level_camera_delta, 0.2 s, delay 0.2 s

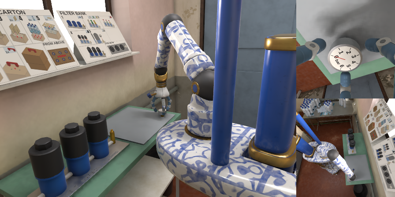R 58 495 1210, 0 100 1, -12 -1 99, 64, tips 0 -40 147, 35 20 147, -35 20 146. Base. Camera 541, -2 32 95, 100 5 0

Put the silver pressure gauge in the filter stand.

R500504500500500500493t500505500i495498500m504498500 B500500500
